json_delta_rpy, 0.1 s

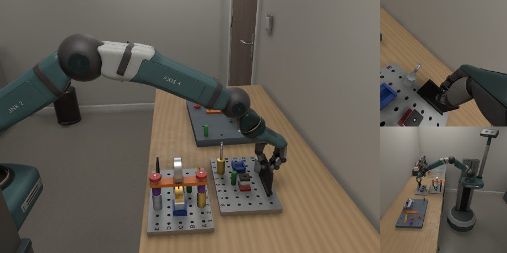R 145 -727 101, 4 1 -100, 4 -100 -1, 1, tips 15 38 124, 20 54 125, 4 53 125. Base. Camera -545 -479 596, 89 -4 -46, -5 -100 -2

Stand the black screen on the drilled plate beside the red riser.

{"arm": {"position": {"x": 0.0, "y": -0.2, "z": -1.0}, "rotation": {"roll": 0.1, "pitch": 0.3, "yaw": 0.4}, "grip": 0.00}}
